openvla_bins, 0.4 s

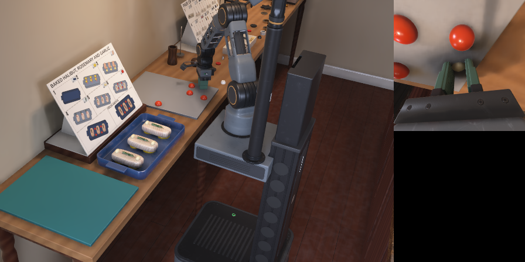R 29 -225 2262, -6 82 56, -20 -56 80, 24. Base. Camera 1993, 6 -82 -56

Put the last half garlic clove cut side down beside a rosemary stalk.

126 106 100 128 132 131 54 128 128 128
